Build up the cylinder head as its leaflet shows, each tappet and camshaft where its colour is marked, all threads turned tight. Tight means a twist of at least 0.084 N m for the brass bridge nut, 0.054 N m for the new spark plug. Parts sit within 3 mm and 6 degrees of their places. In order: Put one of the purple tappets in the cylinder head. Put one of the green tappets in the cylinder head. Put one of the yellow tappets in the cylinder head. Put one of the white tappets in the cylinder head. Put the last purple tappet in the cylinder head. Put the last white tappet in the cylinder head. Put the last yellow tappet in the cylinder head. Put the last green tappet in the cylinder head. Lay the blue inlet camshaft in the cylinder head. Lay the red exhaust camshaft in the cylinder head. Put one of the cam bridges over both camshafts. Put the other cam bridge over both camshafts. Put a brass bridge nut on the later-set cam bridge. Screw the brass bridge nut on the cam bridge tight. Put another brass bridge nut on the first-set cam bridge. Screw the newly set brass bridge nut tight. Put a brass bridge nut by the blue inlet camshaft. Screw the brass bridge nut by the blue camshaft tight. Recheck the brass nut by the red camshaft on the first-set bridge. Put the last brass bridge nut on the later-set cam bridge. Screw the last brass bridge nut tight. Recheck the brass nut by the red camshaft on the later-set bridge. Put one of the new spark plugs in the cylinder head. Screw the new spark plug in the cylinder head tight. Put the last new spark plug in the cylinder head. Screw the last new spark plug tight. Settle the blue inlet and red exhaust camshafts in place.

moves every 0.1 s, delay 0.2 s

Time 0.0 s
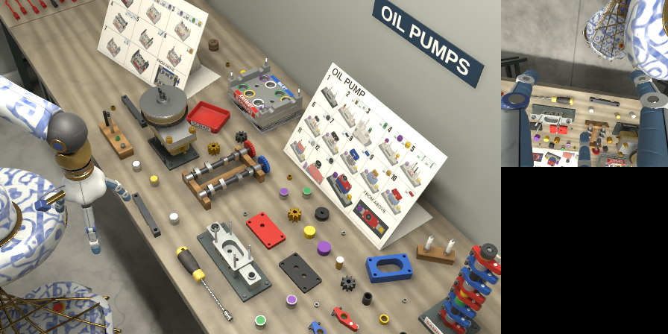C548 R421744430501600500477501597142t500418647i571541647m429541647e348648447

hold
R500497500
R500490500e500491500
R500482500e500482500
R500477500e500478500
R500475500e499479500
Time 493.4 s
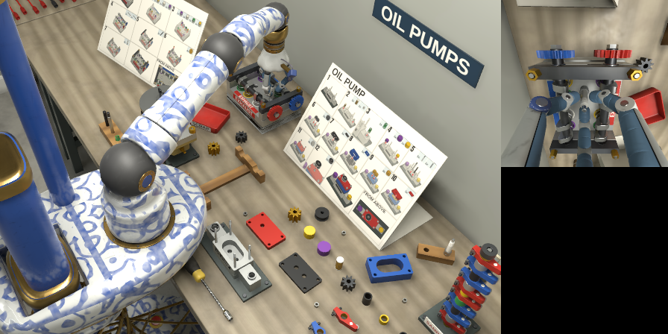C548 R520780579501600500402501481018t500483646i515509647m485509646e487695508

R500500500500453501500
R500499500500465500500
R500500499500478500500
R500500499500488500500
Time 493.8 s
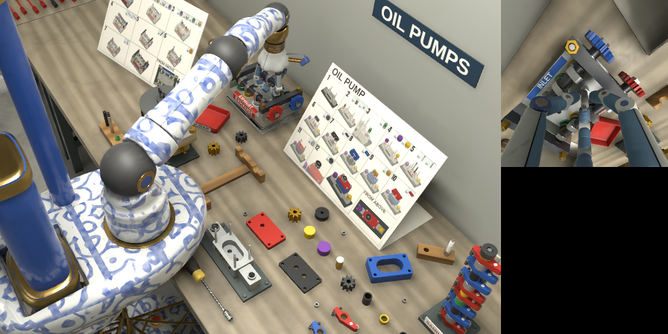C548 R520780579500600500440500420018t500483646i515509647m485509646e489696507

R500500500501494500500
hold
hold
R500499500500501500500t500503500i496497499m503498500
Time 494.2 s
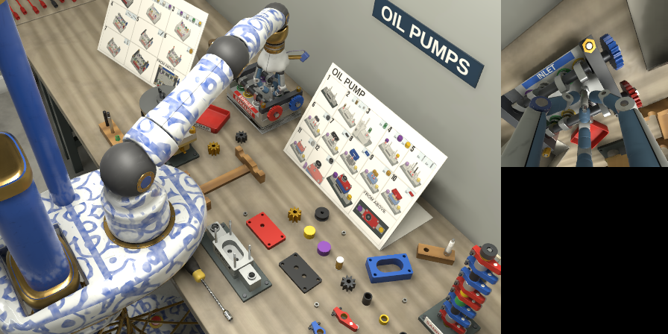C548 R520780579500600501456501410018t500483646i515509647m485509646e490696506

Rt500504500i495497499m504498500
R500499500500502500500
Rt500504500i496498500m504498500
R499500500500502500500t500504500i500501500m504498500
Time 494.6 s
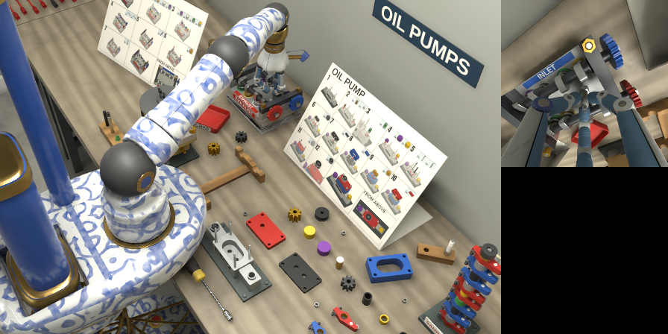C548 R520780579500600501455501411012t500486646i512507646m487507646e490695506

R499500500500504500500t500500501i501500500m504498500
R500500500500513500500t500502499i495497498m503498498
R500500500500524500500t500507496i488493494m508495495
R500500500500538500500t500509495i486492492m510494493
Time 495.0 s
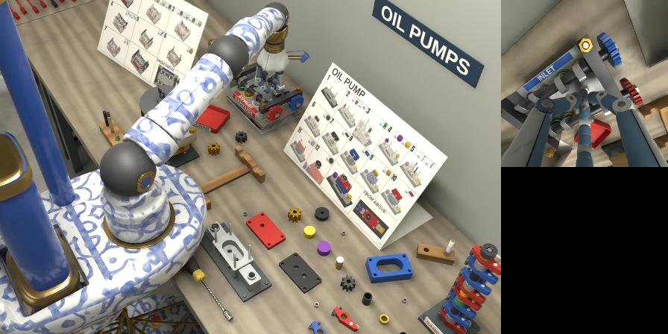C548 R520780579500600501449501414009t500487647i512507647m490506647e490695506

R500500500500549500500t500510495i486493492m511493493
R500500500500554500500t500511494i485492491m512492492
R500499499500554500500t500512494i483492490m513491491
R500499499499554500500
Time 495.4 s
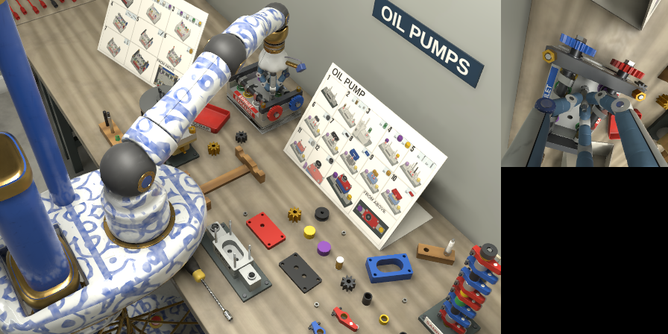C548 R520780579500600501408501461006t500488646i510505646m491506646e488695507

R500499500499555500500
R500499500500555500500
R500499500500555500500
R500499499500555500500
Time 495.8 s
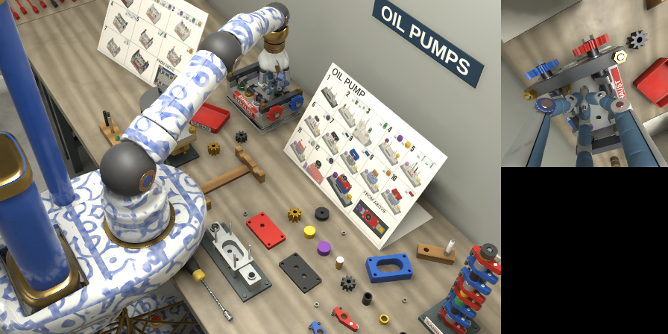C548 R520780579500600500409500542006t500488646i510505646m491506646e486694509

R500499499500555499500
R500499500500555500500
R500499500500555500500
R500499500500554500500
